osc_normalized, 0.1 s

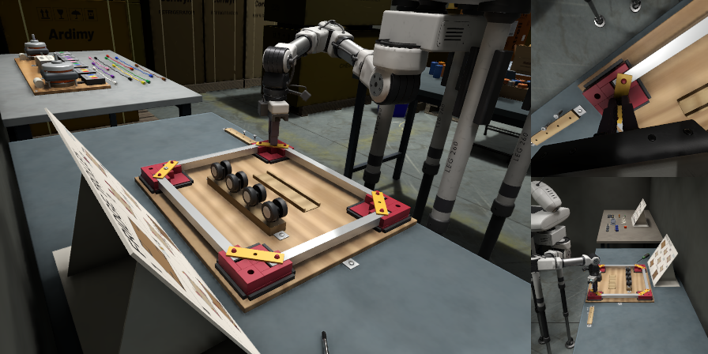R 528 -126 49, 0 0 -100, 11 99 0, 10. Base. Camera 917 778 420, -34 -83 -45, -93 36 5

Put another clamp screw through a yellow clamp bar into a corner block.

[0.003, 0.000, 0.000, -0.005, 0.004, -0.327, 0.99, 0.000, 0.000, 0.000]
